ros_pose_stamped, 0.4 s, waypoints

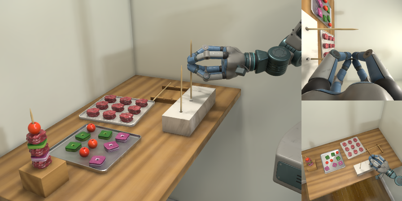R 512 47 189, 75 67 0, 47 -53 70, 10, tips 0 -14 157, 14 0 157, 0 15 157, -14 0 157. Base. Camera -133 828 507, 68 -62 -40, -69 -72 -5
pose: {position: {x: 0.5121, y: 0.0473, z: 0.1894}, orientation: {x: 0.515, y: 0.484, z: 0.707, w: 0.018}}
gripper: {position: 0.0098}
thumb: {thumb_x: 0.0000, thumb_y: -0.0139, thumb_z: 0.1574}
index: {index_x: 0.0141, index_y: 0.0000, index_z: 0.1572}
middle: {middle_x: 0.0000, middle_y: 0.0148, middle_z: 0.1570}
ring: {ring_x: -0.0144, ring_y: 0.0000, ring_z: 0.1572}
base: {forward: 0.0000, left: 0.0000, turn_left: 0.000}

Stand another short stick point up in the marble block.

pose: {position: {x: 0.5120, y: 0.0468, z: 0.1689}, orientation: {x: 0.514, y: 0.482, z: 0.709, w: 0.017}}
gripper: {position: 0.0000}
thumb: {thumb_x: 0.0000, thumb_y: -0.0116, thumb_z: 0.1563}
index: {index_x: 0.0112, index_y: 0.0000, index_z: 0.1561}
middle: {middle_x: 0.0000, middle_y: 0.0124, middle_z: 0.1558}
ring: {ring_x: -0.0108, ring_y: 0.0000, ring_z: 0.1554}
